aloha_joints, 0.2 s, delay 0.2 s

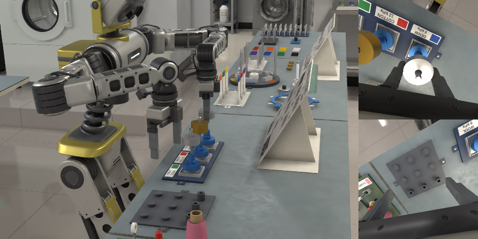R joints 114 84 -106 128 -83 95 -125, 318 -335 1002, 0 0 -100, 21 98 0, 110. L joints 87 41 -88 129 -92 91 -80, 319 115 951, 0 0 -100, -21 98 0, 54. Torso joints 413. Base. Camera 768 -1701 1567, -27 91 -32, 96 28 -2
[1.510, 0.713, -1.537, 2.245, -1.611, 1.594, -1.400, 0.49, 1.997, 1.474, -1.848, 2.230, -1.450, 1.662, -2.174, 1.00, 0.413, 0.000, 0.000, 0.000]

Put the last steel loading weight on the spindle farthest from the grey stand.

[1.488, 0.714, -1.555, 2.246, -1.644, 1.579, -1.399, 0.40, 1.996, 1.474, -1.848, 2.230, -1.450, 1.662, -2.174, 1.00, 0.414, 0.000, 0.000, 0.000]
